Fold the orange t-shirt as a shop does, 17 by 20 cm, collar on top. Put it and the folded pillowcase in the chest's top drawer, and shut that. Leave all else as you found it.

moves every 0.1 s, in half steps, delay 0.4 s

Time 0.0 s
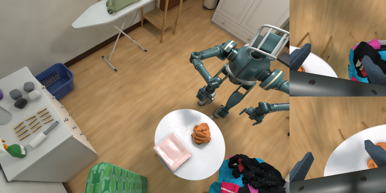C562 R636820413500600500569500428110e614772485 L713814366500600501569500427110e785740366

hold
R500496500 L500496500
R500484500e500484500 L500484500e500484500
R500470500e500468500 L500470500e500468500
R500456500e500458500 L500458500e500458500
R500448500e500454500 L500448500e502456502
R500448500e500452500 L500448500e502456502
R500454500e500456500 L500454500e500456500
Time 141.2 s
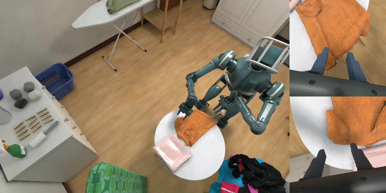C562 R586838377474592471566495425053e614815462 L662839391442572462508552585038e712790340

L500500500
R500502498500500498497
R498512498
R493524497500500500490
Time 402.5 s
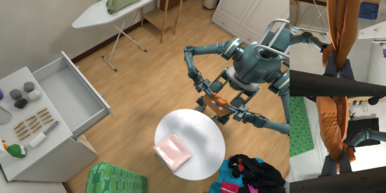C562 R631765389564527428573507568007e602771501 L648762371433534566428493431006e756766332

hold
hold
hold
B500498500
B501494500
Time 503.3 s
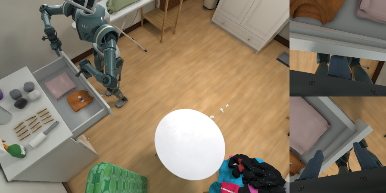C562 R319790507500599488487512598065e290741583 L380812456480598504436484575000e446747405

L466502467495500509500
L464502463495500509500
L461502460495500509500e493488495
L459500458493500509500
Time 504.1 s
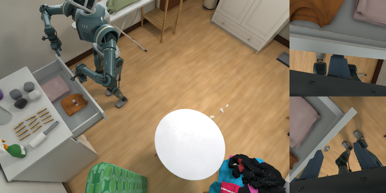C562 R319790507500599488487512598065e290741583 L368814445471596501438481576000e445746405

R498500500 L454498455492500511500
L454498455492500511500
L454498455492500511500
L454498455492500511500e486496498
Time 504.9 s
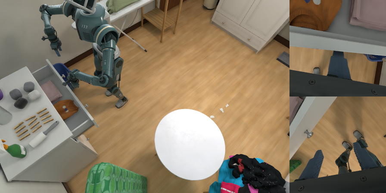C562 R319790507500599488487512598065e290741583 L350814429457590493442479578000e440746405

L456498456492500511500
L457498458493500509500
L459498462493500509500e478498502
L464498463493500509500
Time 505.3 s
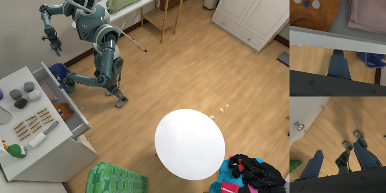C562 R319790507500599488487512598065e290741583 L341814421451586489444478580000e437746405

L464498465493502509500
L466498467493500507500
L469498469493500507500
L473498472495500507500
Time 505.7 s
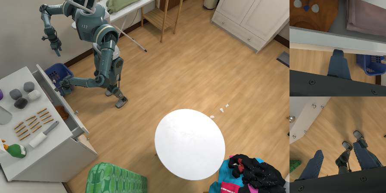C562 R319790507500599488487512598065e290741583 L333814414445582486445477581000e433747405

L476498476495500505500
L478498477495500505500
L480498479
L483496481497500505500
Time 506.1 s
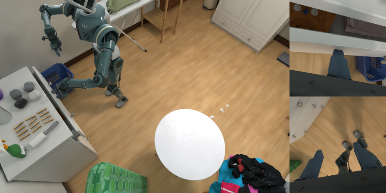C562 R319790507500599488487512598065e290741583 L326814408441579483447478582000e429748406

L485496482
L487496484
L488496486496498503500
hold
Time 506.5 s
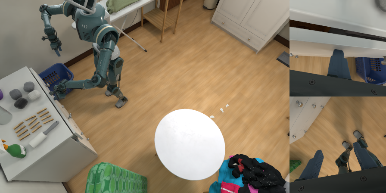C562 R319790507500599488487512598065e290741583 L322814404439577482448478583000e427748407

hold
L499498496
hold
hold
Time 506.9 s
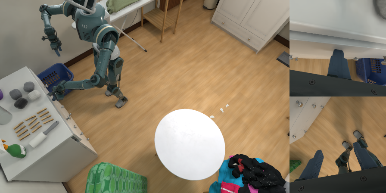C562 R319790507500599488487512598065e290741583 L319814402438576481448478583000e425748407

L495498493
L492498489
L490498487
L490498489498500502500
L492500491
L493502493e490494500
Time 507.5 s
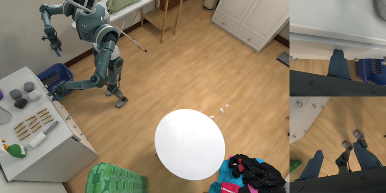C562 R319790507500599488487512598065e290741583 L319814401437576480448478583000e424749408

L493500493
L493500493
L493502495
L493500497
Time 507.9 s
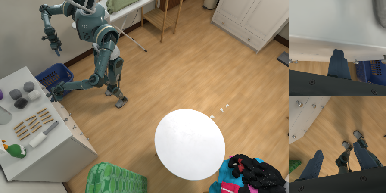C562 R319790507500599488487512598065e290741583 L317814399437575480448478583000e423749408

L493500495
hold
L491500495
hold
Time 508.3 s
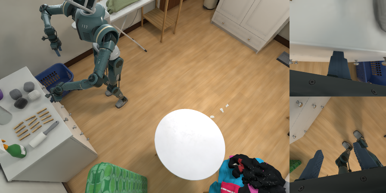C562 R319790507500599488487512598065e290741583 L316814398437575480448478583000e421748408

hold
L503500504
L515498516500500500510
L533496531503500495509
L548490543505500493520
L552486546505498491500
L552484546506498489531e531484489
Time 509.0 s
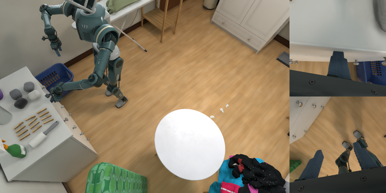C562 R319790507500599488487512598065e290741583 L316814398437575480448478583000e421748408

L550480545506498489500e526478488
L550480545506498487537
L550478545506498487500
L550476545506498489529
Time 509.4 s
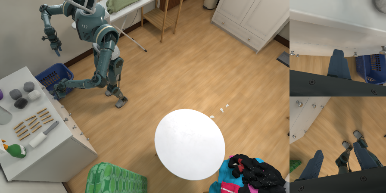C562 R319790507500599488487512598065e290741583 L325812406440578482447479582000e428747406

L550476545506498489500
L548476545506498489521
L548476545506498489500
L548478543506498489508e513482496
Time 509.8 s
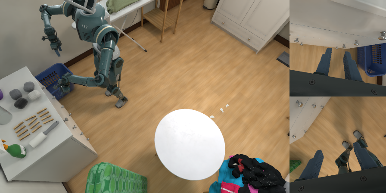C562 R319790507500599488487512598065e290741583 L335807416448584484444480580031e434743404

L538482534504498489500
L527486526503500493500
L514494514503500495500
hold
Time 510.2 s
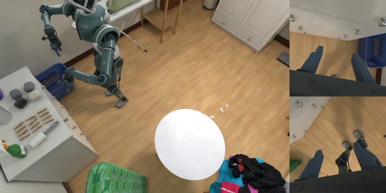C562 R319790507500599488487512598065e290741583 L346802425455588487441481579061e439741403

L500500500
hold
hold
hold
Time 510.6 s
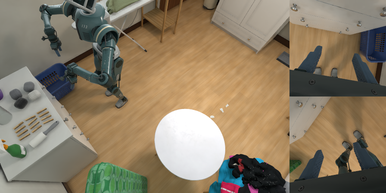C562 R319791507500599488487512598065e290741583 L352799431460591489440482578066e440739403

hold
hold
hold
hold
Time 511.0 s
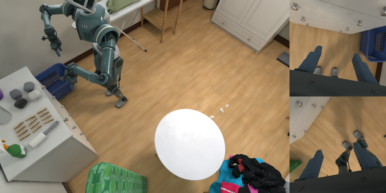C562 R319790507500599488487512598065e290741583 L352799431460591490439482578066e440739402

hold
hold
hold
hold
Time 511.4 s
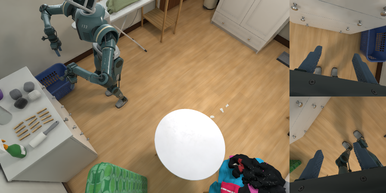C562 R319790507500599488487512598065e290741583 L352799431460591490440482578066e440739402

done
